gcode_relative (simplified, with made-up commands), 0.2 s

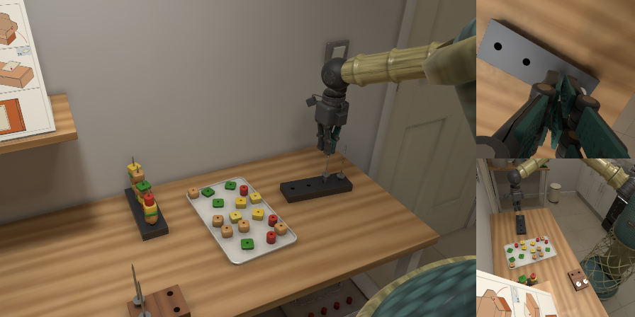R 816 -511 152, 0 0 -100, 0 -100 0, 4. Base. Camera 30 260 814, 72 -42 -55, -50 -86 1

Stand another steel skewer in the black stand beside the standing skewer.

G91 G1 X0.3 Y-0.5 Z-9.6 A0.0 B0.0 C0.0 S0.0
